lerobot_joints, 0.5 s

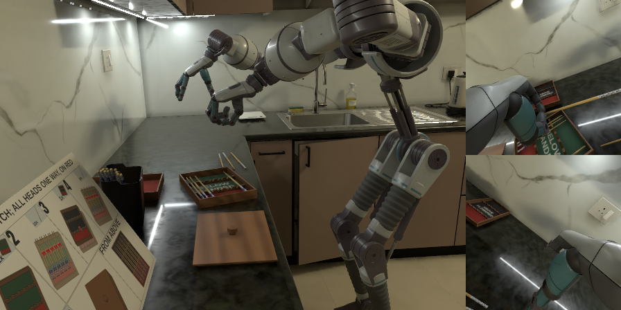R joints 74 65 -40 121 -124 82 -135, 677 -332 1069, 0 0 -100, 100 0 0, 119, tips 21 -14 152, 30 130 154, 6 130 154. L joints 127 50 -116 134 31 -68 108, 637 89 1019, 22 -18 -96, -97 -4 -22, 0, tips 24 -50 133, 28 -67 135, 9 -55 81. Torso joints 472. Base. Camera 814 1361 1284, -16 -95 -28, -98 18 -4
{"right_j1.pos": 73.9, "right_j2.pos": 65.4, "right_j3.pos": -40.2, "right_j4.pos": 120.8, "right_j5.pos": -124.2, "right_j6.pos": 82.2, "right_j7.pos": -135.4, "right_grip.pos": 100, "right_thumb_x.pos": 21.3, "right_thumb_y.pos": -13.6, "right_thumb_z.pos": 151.9, "right_index_x.pos": 29.9, "right_index_y.pos": 129.7, "right_index_z.pos": 153.6, "right_middle_x.pos": 5.7, "right_middle_y.pos": 130.4, "right_middle_z.pos": 154.5, "left_j1.pos": 126.7, "left_j2.pos": 50.2, "left_j3.pos": -115.8, "left_j4.pos": 134.4, "left_j5.pos": 31.1, "left_j6.pos": -67.6, "left_j7.pos": 107.5, "left_grip.pos": 0, "left_thumb_x.pos": 24.2, "left_thumb_y.pos": -49.6, "left_thumb_z.pos": 133.2, "left_index_x.pos": 27.6, "left_index_y.pos": -66.6, "left_index_z.pos": 135.4, "left_middle_x.pos": 8.7, "left_middle_y.pos": -54.8, "left_middle_z.pos": 81.3, "t1.pos": 472.0, "forward.pos": 0.0, "left.pos": 0.0, "turn_left.pos": 0.0}

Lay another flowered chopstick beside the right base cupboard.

{"right_j1.pos": 73.9, "right_j2.pos": 65.4, "right_j3.pos": -40.1, "right_j4.pos": 120.9, "right_j5.pos": -124.0, "right_j6.pos": 82.2, "right_j7.pos": -135.4, "right_grip.pos": 100, "right_thumb_x.pos": 21.2, "right_thumb_y.pos": -13.5, "right_thumb_z.pos": 151.9, "right_index_x.pos": 30.0, "right_index_y.pos": 129.5, "right_index_z.pos": 153.6, "right_middle_x.pos": 5.7, "right_middle_y.pos": 130.2, "right_middle_z.pos": 154.5, "left_j1.pos": 118.1, "left_j2.pos": 36.5, "left_j3.pos": -114.7, "left_j4.pos": 124.4, "left_j5.pos": 33.5, "left_j6.pos": -68.1, "left_j7.pos": 114.6, "left_grip.pos": 0, "left_thumb_x.pos": 24.8, "left_thumb_y.pos": -51.8, "left_thumb_z.pos": 132.4, "left_index_x.pos": 27.7, "left_index_y.pos": -64.4, "left_index_z.pos": 133.9, "left_middle_x.pos": 8.7, "left_middle_y.pos": -54.2, "left_middle_z.pos": 81.9, "t1.pos": 470.4, "forward.pos": -0.3, "left.pos": 0.1, "turn_left.pos": 0.0}
